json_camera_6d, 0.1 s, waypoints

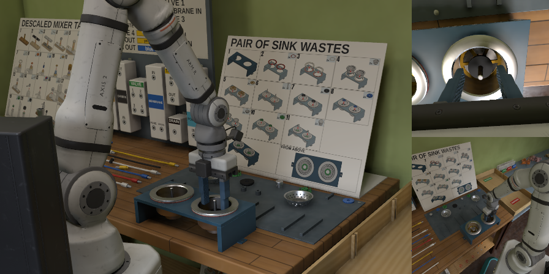R 21 154 1333, 6 95 30, 77 15 -62, 48. Camera 618, -5 -95 -29
{"arm": {"position": [0.021, 0.154, 1.333], "rotation": [0.632, -0.264, 0.728, 0.773, 0.146, -0.618], "gripper": 0.048}}

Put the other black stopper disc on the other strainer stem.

{"arm": {"position": [0.029, 0.109, 1.341], "rotation": [0.636, -0.263, 0.726, 0.770, 0.148, -0.621], "gripper": 0.048}}
